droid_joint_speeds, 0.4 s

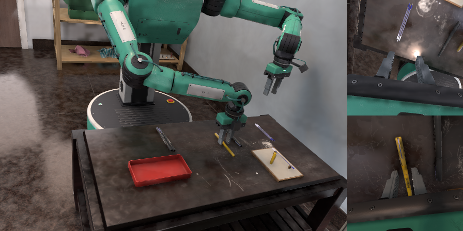R joints 60 -7 -83 66 58 -87 71, 545 163 21, 0 -1 -100, -1 100 -1, 26. L joints 72 76 -80 120 -97 85 -125, 461 392 189, 0 -1 -100, 18 -98 1, 42. Torso joints 333. Base. Camera 1274 -465 641, -76 40 -51, 37 91 17

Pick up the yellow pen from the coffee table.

[0.00, 0.00, 0.00, -0.01, 0.00, 0.01, 0.00, 0.76, 0.00, 0.00, 0.00, 0.00, 0.00, 0.00, 0.00, 0.61, 0.000, 0.000, 0.000, 0.000]
